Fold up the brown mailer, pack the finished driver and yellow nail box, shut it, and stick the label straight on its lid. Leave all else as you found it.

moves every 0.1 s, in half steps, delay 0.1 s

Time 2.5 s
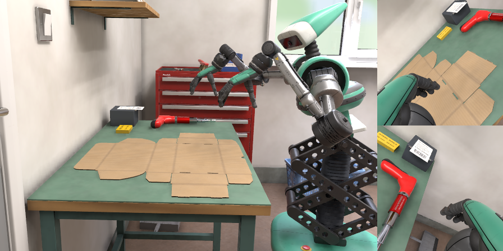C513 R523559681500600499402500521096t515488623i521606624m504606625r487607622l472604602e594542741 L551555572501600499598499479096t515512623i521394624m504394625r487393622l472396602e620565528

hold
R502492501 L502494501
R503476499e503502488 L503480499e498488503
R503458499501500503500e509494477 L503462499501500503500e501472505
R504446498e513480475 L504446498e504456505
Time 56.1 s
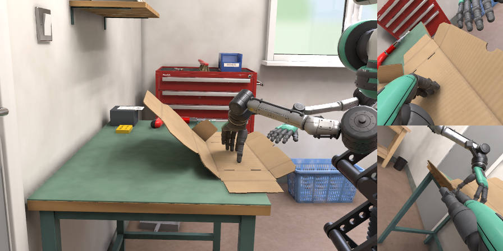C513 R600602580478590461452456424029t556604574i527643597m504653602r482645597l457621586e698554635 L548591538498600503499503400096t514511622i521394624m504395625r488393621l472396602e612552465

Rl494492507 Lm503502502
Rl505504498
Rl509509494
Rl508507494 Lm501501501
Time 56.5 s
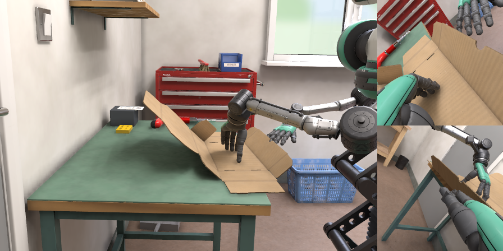C513 R599603580482591462450459424029t556604574i527643597m504653602r482645597l453616591e696554636 L547591538498600503499503400096t515511622i521394624m505395626r488393621l472396602e612552465

Rl505504496
hold
hold
Lm501500501
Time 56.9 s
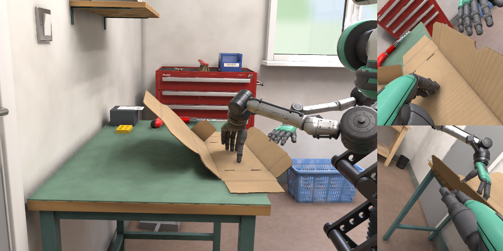C513 R599603580483591462450459424029t556604574i527643597m504653602r482645597l460623585e696554636 L548591538498600503499503400096t514511622i521394624m504395626r488393621l472396602e612552465

hold
hold
Lm501500501
Lm500499501
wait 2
R510494503
R522486506 Lm500498501
R530480509
R528482508
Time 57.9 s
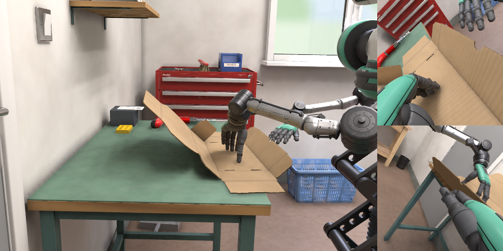C513 R603601581482591462450459424029t556604574i527643597m504653602r482645597l460623585e700551637 L548591538498600503499503400096t514511622i521394624m504395626r488393621l472396602e612552465

R517490506
Lm501497500
hold
hold
R498500499
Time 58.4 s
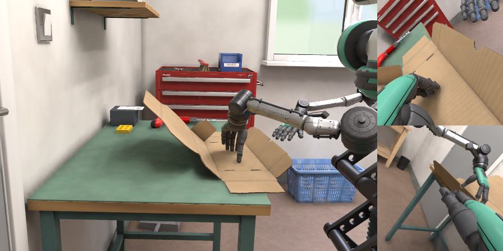C513 R606599582483591462450459424029t556604574i527643597m504653602r482645597l460623585e703550637 L548591538498600503499503400096t514511622i521394624m504394625r488393621l472396602e612551465

Lm500497500
hold
hold
Lm500496500
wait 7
Lm500495500
hold
hold
hold
hold
hold
Lm501495501
hold
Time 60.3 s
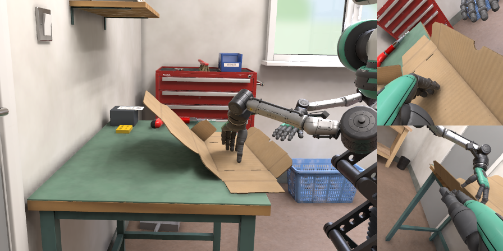C513 R606599582483591462450459424029t556604574i527643597m504653602r482645597l460623585e703550637 L548591538498600503499503400096t514511622i521394624m504394625r488393621l472396602e612551465

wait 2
Lm500494500
hold
Lm500494499
R498502503
R480506525503496499500
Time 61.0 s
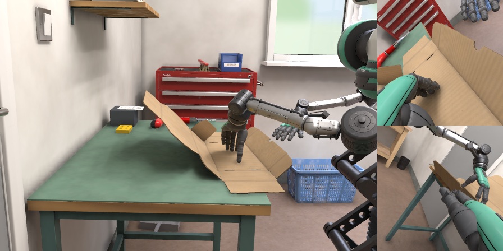C513 R606599582483591462450459424029t556604574i527643597m504653602r482645597l460623585e703550637 L548591538498600503499503400096t514511622i521394624m504392626r488393621l472396602e612551465

R454512556510490499500 Lm500498500
R434514579515488498500
R429514586516488496500 Lm500499500
R435514585515488498500
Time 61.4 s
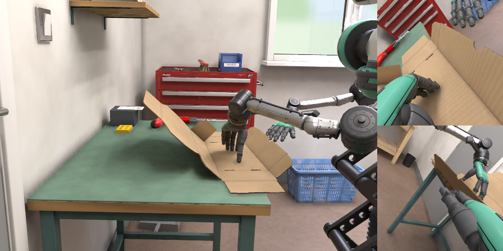C513 R596602594486594468455465418029t556604574i527643597m504653602r482645597l460623585e690551644 L548591538499600502499502400096t514511622i521394624m504391625r488393621l472396602e612551465

R440512583514490499500 Lm500500501
R453506586510494499500
R464500586 Lm500501501
R466486575503498499500
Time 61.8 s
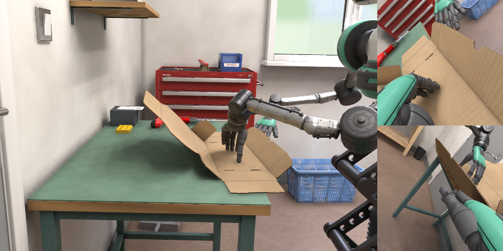C513 R586604611489596475460472413029t556604574i527643597m504653602r482645597l460623585e678550648 L548591538499600502499502400096t514511622i521394624m504391625r488393621l472396602e612551465

R457470556507494497500 Lm500502501
R441458532507488497500
R430454511505482499500r500499501 Lm500503501
R427452489505478499500r500499501
